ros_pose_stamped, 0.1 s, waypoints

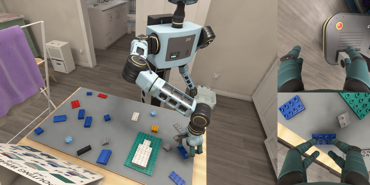R 552 -234 881, 1 0 -100, -99 10 -1, 35, tips 19 -25 131, 19 26 131, -19 19 130, -19 -20 130. L 59 268 469, 0 -18 -98, 0 -98 18, 112, tips 19 66 131, 19 -66 131, -19 -66 131, -19 66 131. Base. Camera 785 -611 1499, -70 36 -62, 44 90 3
right_pose: {position: {x: 0.5523, y: -0.2339, z: 0.8806}, orientation: {x: -0.670, y: 0.742, z: -0.003, w: 0.003}}
right_gripper: {position: 0.0349}
right_thumb: {thumb_x: 0.0186, thumb_y: -0.0250, thumb_z: 0.1309}
right_index: {index_x: 0.0186, index_y: 0.0261, index_z: 0.1311}
right_middle: {middle_x: -0.0186, middle_y: 0.0191, middle_z: 0.1295}
right_ring: {ring_x: -0.0186, ring_y: -0.0196, ring_z: 0.1297}
left_pose: {position: {x: 0.0590, y: 0.2682, z: 0.4685}, orientation: {x: 0.996, y: 0.001, z: -0.001, w: 0.088}}
left_gripper: {position: 0.1117}
left_thumb: {thumb_x: 0.0186, thumb_y: 0.0661, thumb_z: 0.1311}
left_index: {index_x: 0.0186, index_y: -0.0661, index_z: 0.1311}
left_middle: {middle_x: -0.0186, middle_y: -0.0661, middle_z: 0.1311}
left_ring: {ring_x: -0.0186, ring_y: 0.0661, ring_z: 0.1311}
base: {forward: 0.0000, left: 0.0000, turn_left: 0.000}

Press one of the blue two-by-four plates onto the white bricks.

right_pose: {position: {x: 0.5054, y: -0.3162, z: 0.9111}, orientation: {x: -0.812, y: 0.584, z: 0.000, w: 0.002}}
right_gripper: {position: 0.0203}
right_thumb: {thumb_x: 0.0186, thumb_y: -0.0205, thumb_z: 0.1299}
right_index: {index_x: 0.0186, index_y: 0.0186, index_z: 0.1291}
right_middle: {middle_x: -0.0186, middle_y: 0.0180, middle_z: 0.1295}
right_ring: {ring_x: -0.0186, ring_y: -0.0188, ring_z: 0.1298}
left_pose: {position: {x: 0.0589, y: 0.2680, z: 0.4687}, orientation: {x: 0.996, y: 0.001, z: -0.001, w: 0.088}}
left_index: {index_x: 0.0186, index_y: -0.0661, index_z: 0.1310}
left_middle: {middle_x: -0.0186, middle_y: -0.0661, middle_z: 0.1310}
left_ring: {ring_x: -0.0186, ring_y: 0.0661, ring_z: 0.1310}
